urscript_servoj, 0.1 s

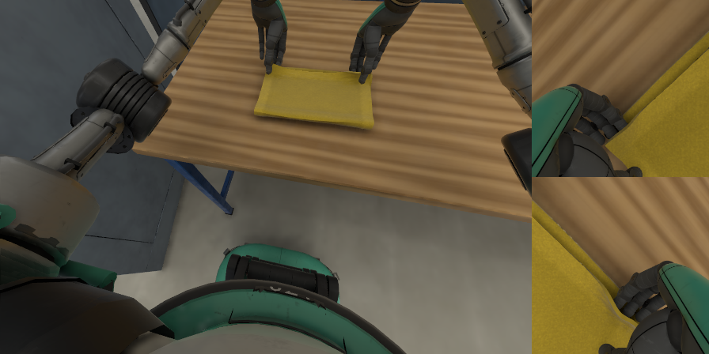R joints 84 20 -50 72 52 -100 28, 631 -110 42, -40 -6 -92, 91 14 -40, 39, tips 15 20 124, 21 74 126, 4 73 125, -12 74 122, -28 75 109. L joints 83 17 -46 69 48 -101 25, 639 108 41, -40 7 -92, -90 15 40, 39, tips 15 -20 125, 21 -74 125, 4 -74 125, -13 -74 121, -28 -76 109. Torso joints 136. Base. Head 12 50. Camera 186 16 347, 40 13 -91, 20 -98 -6
servoj([1.4744, 0.3533, -0.8732, 1.2551, 0.9140, -1.7438, 0.4820]) # right
rq_move(152) # right
set_thumb([0.015, 0.020, 0.124]) # right
set_index([0.021, 0.074, 0.126]) # right
set_middle([0.004, 0.073, 0.125]) # right
set_ring([-0.012, 0.074, 0.122]) # right
set_little([-0.028, 0.075, 0.109]) # right
servoj([1.4556, 0.2954, -0.8065, 1.1995, 0.8322, -1.7629, 0.4292]) # left
rq_move(151) # left
set_thumb([0.015, -0.020, 0.125]) # left
set_index([0.021, -0.074, 0.125]) # left
set_middle([0.004, -0.074, 0.125]) # left
set_ring([-0.013, -0.074, 0.121]) # left
set_little([-0.028, -0.076, 0.109]) # left
set_torso([0.136])
set_base([0.000, 0.000, 0.0000])
set_head([0.2095, 0.8739])

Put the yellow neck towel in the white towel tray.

servoj([1.4699, 0.3575, -0.8723, 1.2643, 0.9107, -1.7377, 0.4846]) # right
rq_move(154) # right
set_middle([0.004, 0.074, 0.125]) # right
set_ring([-0.012, 0.074, 0.121]) # right
set_little([-0.027, 0.076, 0.109]) # right
servoj([1.4521, 0.2984, -0.8077, 1.2082, 0.8275, -1.7583, 0.4320]) # left
set_thumb([0.015, -0.019, 0.124]) # left
set_ring([-0.012, -0.073, 0.122]) # left
set_little([-0.028, -0.075, 0.109]) # left
